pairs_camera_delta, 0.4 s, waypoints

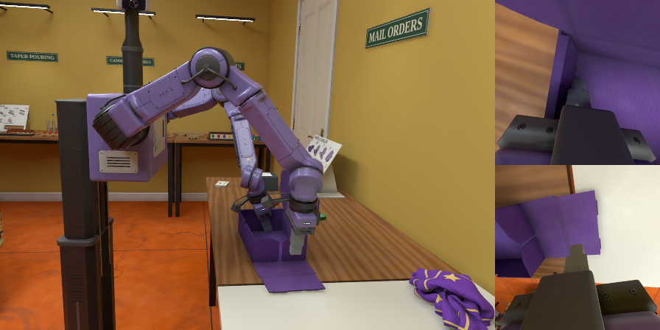R 125 218 987, -8 92 39, 17 40 -90, 0. L 72 227 1378, 28 87 41, 22 36 -91, 0. Base. Camera 1306, 4 -98 -19

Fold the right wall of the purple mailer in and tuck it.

R: position x=+8 y=+64 z=-28 rotation rx=+1.8 ry=+0.0 rz=+0.6 | L: position x=+2 y=+10 z=+4 rotation rx=+0.0 ry=+0.2 rz=-0.9 grip=+1 | base forward=+0 left=+0 turn_left=+0.0
